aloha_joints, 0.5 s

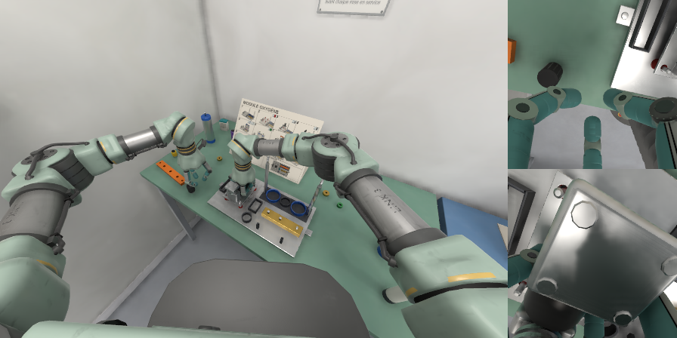R joints 85 -4 -109 62 -111 84 -17, 542 70 912, 1 1 -100, -51 -86 -1, 27, tips 0 -50 146, 5 5 146, -4 5 146. L joints 78 42 -83 91 -134 108 -62, 540 252 979, 0 0 -100, 24 -97 0, 26, tips 0 21 146, 18 -11 146, -18 -10 147. Torso joints 456. Base. Camera 110 7 1493, 69 4 -72, 5 -100 0
[1.367, 0.735, -1.448, 1.595, -2.332, 1.886, -1.082, 0.18, 0.000, 0.021, 0.146, 0.018, -0.011, 0.146, -0.018, -0.010, 0.147, 1.480, -0.067, -1.900, 1.089, -1.931, 1.459, -0.295, 0.19, 0.000, -0.050, 0.146, 0.005, 0.005, 0.146, -0.004, 0.005, 0.146, 0.456, 0.000, 0.000, 0.000]

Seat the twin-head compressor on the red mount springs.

[1.367, 0.733, -1.448, 1.589, -2.332, 1.885, -1.085, 0.18, 0.000, 0.021, 0.146, 0.018, -0.011, 0.146, -0.018, -0.010, 0.147, 1.475, -0.071, -1.901, 1.077, -1.930, 1.458, -0.302, 0.70, 0.000, -0.064, 0.147, 0.050, 0.029, 0.148, -0.054, 0.031, 0.147, 0.456, 0.000, 0.000, 0.000]
